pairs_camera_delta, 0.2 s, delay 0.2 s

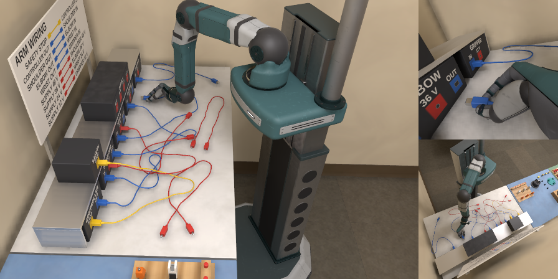R -272 -189 1718, -84 38 40, 6 -66 75, 3, tips 16 34 124, 16 59 125, 6 44 68. Base. Camera 1814, 1 -75 -66

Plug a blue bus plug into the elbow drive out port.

position x=+0 y=-33 z=-7 rotation rx=+0.0 ry=+0.8 rz=+0.7 grip=-3 thumb thumb_x=+3 thumb_y=+32 thumb_z=-15 index index_x=+6 index_y=-31 index_z=-15 middle middle_x=+0 middle_y=+1 middle_z=-5 | base forward=+0 left=+0 turn_left=+0.0
